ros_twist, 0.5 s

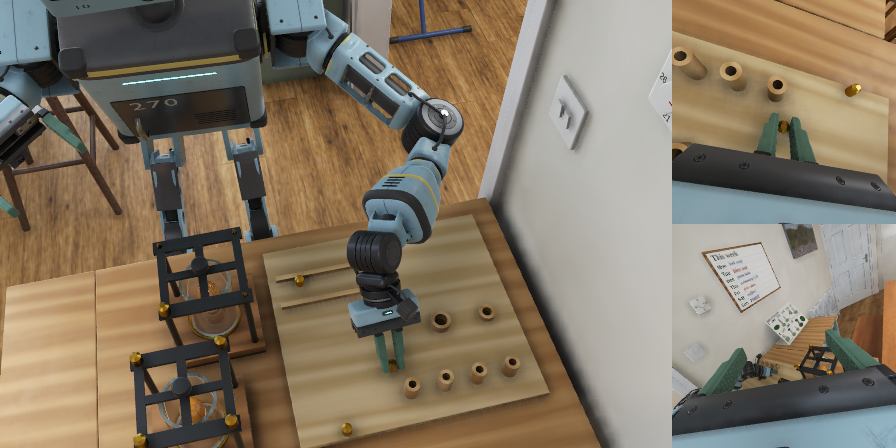R 516 -144 449, 75 66 -7, 63 -75 -20, 110. L 679 320 40, 60 6 -80, 11 -99 1, 16. Base. Camera 1162 147 1134, -59 9 -81, 17 99 -1

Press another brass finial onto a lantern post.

right_twist: {linear: {x: 0.000, y: 0.000, z: 0.000}, angular: {x: 0.00, y: 0.00, z: 0.00}}
right_gripper: {position: 0.110}
left_twist: {linear: {x: -0.039, y: -0.076, z: 0.138}, angular: {x: 0.00, y: 0.00, z: -0.14}}
left_gripper: {position: 0.000}
cmd_vel: {linear: {x: 0.000, y: 0.000}, angular: {z: 0.000}}
